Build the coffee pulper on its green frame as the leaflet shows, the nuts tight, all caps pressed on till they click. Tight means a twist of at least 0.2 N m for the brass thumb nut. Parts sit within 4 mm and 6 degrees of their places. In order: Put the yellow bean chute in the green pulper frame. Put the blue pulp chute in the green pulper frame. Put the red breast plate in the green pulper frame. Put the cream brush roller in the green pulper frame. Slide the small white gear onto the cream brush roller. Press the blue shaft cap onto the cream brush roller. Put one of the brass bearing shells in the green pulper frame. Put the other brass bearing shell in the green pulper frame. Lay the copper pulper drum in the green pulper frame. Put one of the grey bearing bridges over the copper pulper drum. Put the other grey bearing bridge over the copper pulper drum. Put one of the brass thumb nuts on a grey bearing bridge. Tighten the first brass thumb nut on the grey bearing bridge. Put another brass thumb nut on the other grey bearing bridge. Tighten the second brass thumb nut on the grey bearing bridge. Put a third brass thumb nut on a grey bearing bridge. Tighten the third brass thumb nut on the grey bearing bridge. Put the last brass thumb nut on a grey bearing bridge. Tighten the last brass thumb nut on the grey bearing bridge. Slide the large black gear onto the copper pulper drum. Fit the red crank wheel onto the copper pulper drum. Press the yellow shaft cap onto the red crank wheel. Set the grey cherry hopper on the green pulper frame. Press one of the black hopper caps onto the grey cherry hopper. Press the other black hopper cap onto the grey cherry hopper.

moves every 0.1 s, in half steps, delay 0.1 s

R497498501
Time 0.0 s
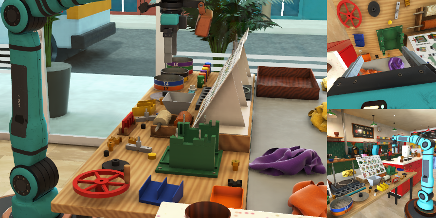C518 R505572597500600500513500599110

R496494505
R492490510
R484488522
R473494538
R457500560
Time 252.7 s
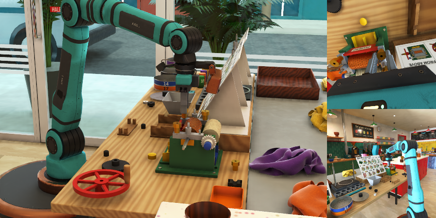C518 R517623629500600500515500599024

R499500502500618500500
R499500502500624500500
R499500504498624499500
R499500504500624500500
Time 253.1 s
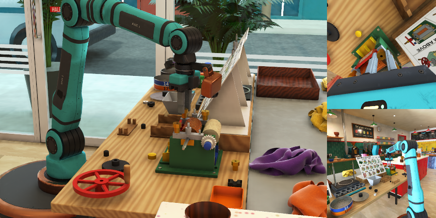C518 R517623629500600500570500572023

R499500504500624500500
R499500504500624500500
R499500504500624500500
R499500504500624500500
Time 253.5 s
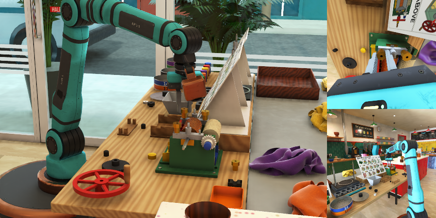C518 R517623629500600500600500502023

R499500504500626500500
R501500503500626500500
R501500503500624500500
R501500503500624500500
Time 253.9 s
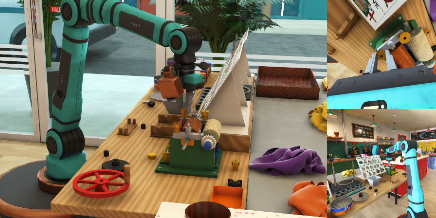C518 R517623629500600500572500430023

R501500503500624500500
R501500503500624500500
R501500503500624500500
R501500503500618500500
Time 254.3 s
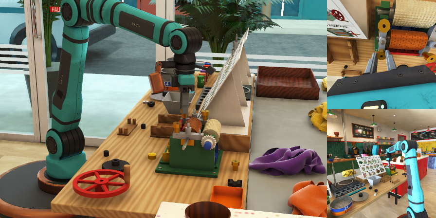C518 R517623629500600500502500400023

R501500503500582500500
R501500503500532500510
R501500503500466500509
R499498502500416500500
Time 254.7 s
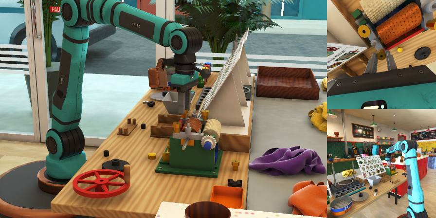C518 R517623630499600500450500413033

R497496501501386498500
R497496501501378498500
R497496501500376500500
R499496504498376499500
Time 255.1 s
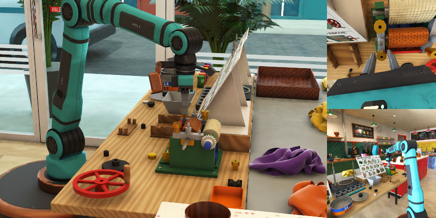C518 R517624629500600500509500400032

R499496504498376499500
R499496504500378500500
R497496501500378500500
R497498501500378500500
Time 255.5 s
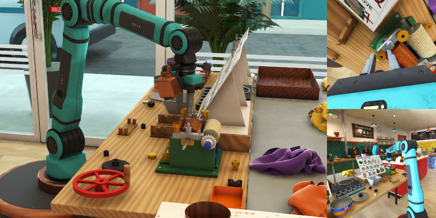C518 R517623630500600500577500436032

R497498501500376500500
R497498501500376500500
R499496502500376500500
R499496502501378498500
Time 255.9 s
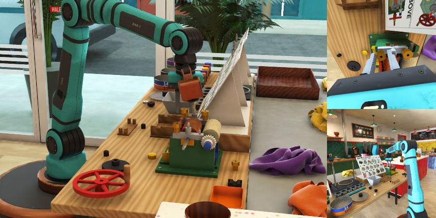C518 R517623630499600500600501509032

R499496502501378498500
R497496501501378498500
R497498501500376500500
R497496503500384500500
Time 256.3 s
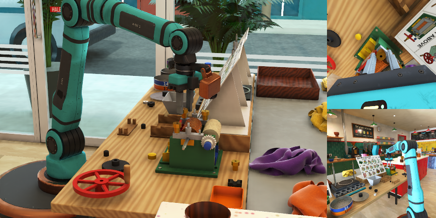C518 R517623629500600500565500576032

R499498504500420500500
R499496502500468500468
R497498501500534500500
R499496502500584500500
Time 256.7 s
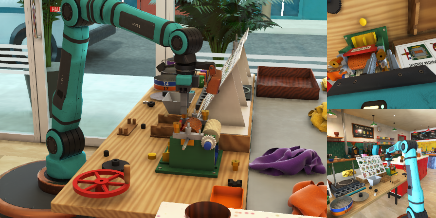C518 R517623629500600500516500599025

R499496502500616500500
R499496504500624500500
R499496504498626499500
R499496504498624499500
